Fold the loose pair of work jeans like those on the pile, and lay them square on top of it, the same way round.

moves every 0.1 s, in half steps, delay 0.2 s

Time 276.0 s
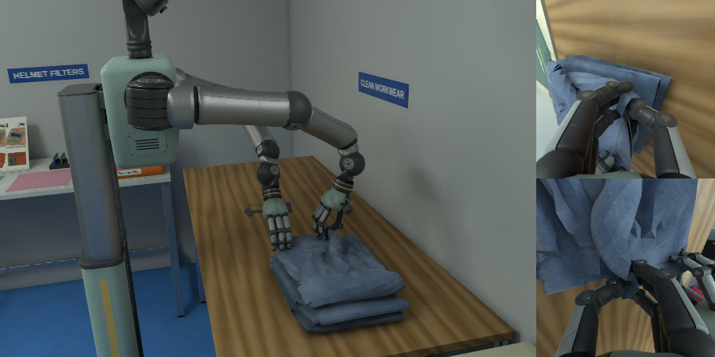C519 R532665592463593493412463471000t500498642i523502643m500515648r477500642e507561555 L498671586512581442483559579000t500503642i523501642m500486648r477494645e467577690

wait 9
R496498497500500498500
R496498497501500496500t500508495i500499500m500486495r500502501
R498498498499502494500t500496501i500506502m500493498r500509503
R498498498500502492500t500491503i500508503m500494499r500510504
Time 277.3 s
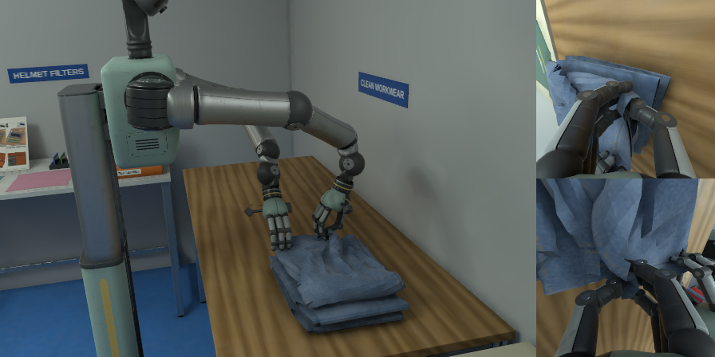C519 R532665592464593493411464471000t500498642i523502643m500515648r477500642e507561554 L498671586512581442483559579000t500503642i523501642m500486648r477494645e467577690

R500498500502500492500t500486503i500511502m500498499r500513504
R502498500502500492500t500490503i500506502m500496499r500509503
R502498500502500492500t500489502i500506501m500501499r500510502
R502498500502502490500t500497500i500502500m500500499r500504500
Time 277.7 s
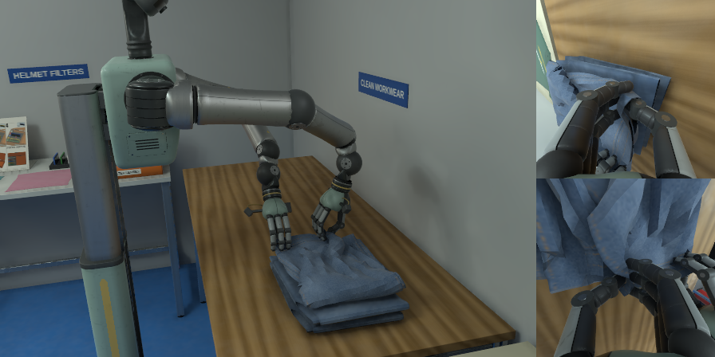C519 R533665592469595494409469472006t500489644i523510646m500513647r477510646e508560550 L498671586512581442483559579000t500503642i523501642m500486648r477495645e467577690

R504498501502502490500t500496500i500504500m500504500r500504500 Lr500507497
R506498501502500492500t500500499i500502500m500502500r500500499
R506498501502500492500t500496500i500505500m500505500r500503500
R506498501500502492500t500499500i500502500m500502500r500501500
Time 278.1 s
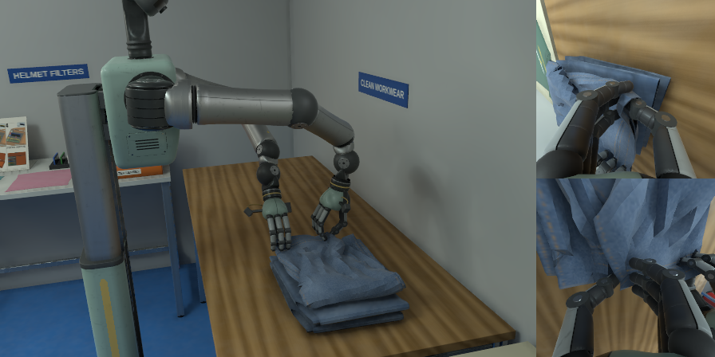C519 R534665592475597496407475472013t500483645i523514647m500514646r477516647e510558546 L498671586512581442483559579000t500503642i523501642m500486648r477496645e467577690

R508500502499502494500t500495500i500505500m500505500r500504500
R509500504501500496500t500493500i500507500m500507500r500507500
R513500505501500496500t500490500i500509500m500510500r500509500
R517500506501502496500t500499500i500501500m500501500r500501500
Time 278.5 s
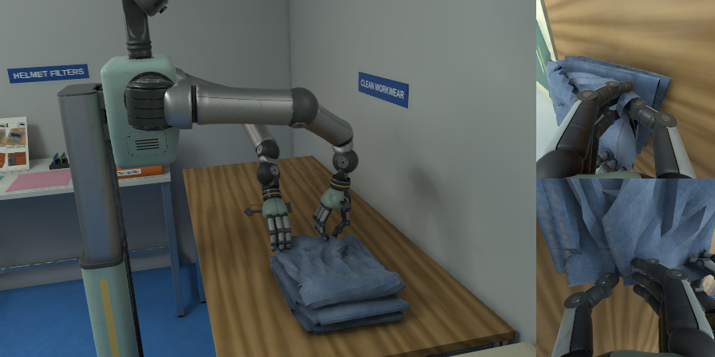C519 R537665593480598496406480473020t500480645i523518647m500518647r477518647e510558545 L498671586512581442483559579000t500503642i523501642m500486648r477496645e467577690

R522500504501502496500t500498500i500501500m500502500r500501500
R524500505501502496500t500497500i500503500m500503500r500503500
R523500507501502496500
R521498506501502496500t500499500i500501500m500501500r500501500
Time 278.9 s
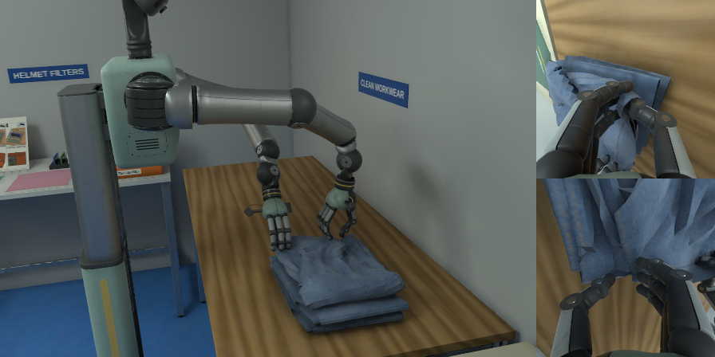C519 R542665595482598497405482474030t500476645i523523647m500523647r477523647e509558548 L498671586512581442483559579000t500503642i523501642m500486648r477496645e467577690

R517498506501502496500t500497500i500502500m500502500r500502500
R515498505499502496500t500498500
R510498502499502496500t500497500i500502500m500502500r500502500
R502496498501502496500t500499500
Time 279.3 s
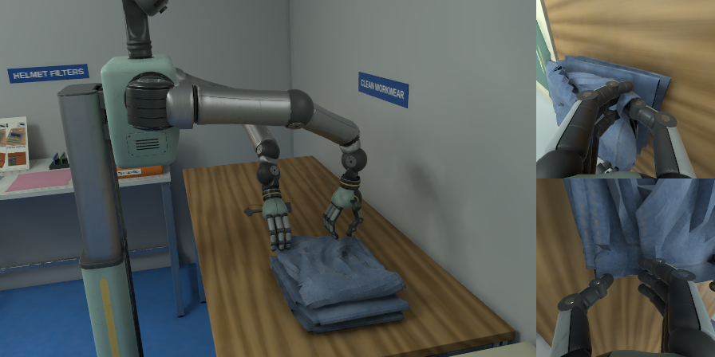C519 R547666596485599497404485475036t500472645i523526647m500526647r477526647e508560552 L498671586512581442483559579000t500503642i523501642m500486648r477496645e467577690

R499492496503506496500t500497500i500503500m500502500r500503500
R498486491503508496500t500499500i500501500r500502500
R497476487503508496500t500497500i500503500m500503500r500503500
R497468485503508496500t500499500i500501500m500501500r500501500
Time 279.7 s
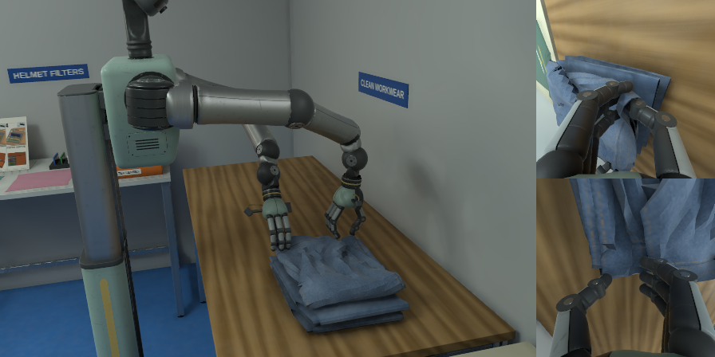C519 R548665596487599499403487478040t500470645i523528647m500528647r477528647e508560552 L498671586512581442483559579000t500503642i523501642m500486648r477496645e467577690

R497462483503510496500t500496500i500503500m500503500r500503500
R496458479503510496500t500499500i500501500m500501500r500501500
R493454476503508496500t500496500i500504500m500504500r500504500
R493452476503508496500t500499500i500501500m500501500r500501500
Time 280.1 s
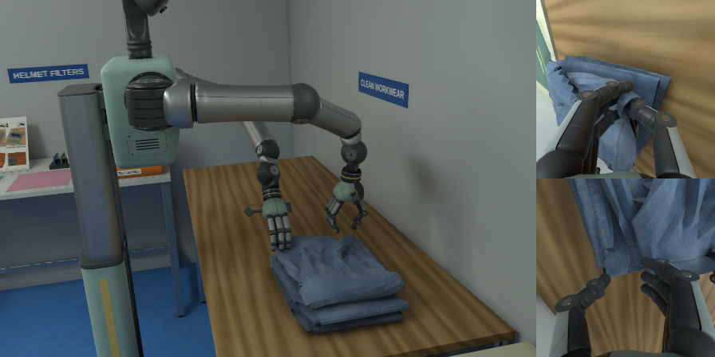C519 R548657593490600502402491485045t500468645i523531647m500531647r477531647e511553539 L498671586512581442483559579000t500503642i523501642m500486648r477496645e467577690

R494460478502506498500t500496500i500503500m500503500r500503500
R495470485500506500500
R495484493500504500500
R496494499t500499500
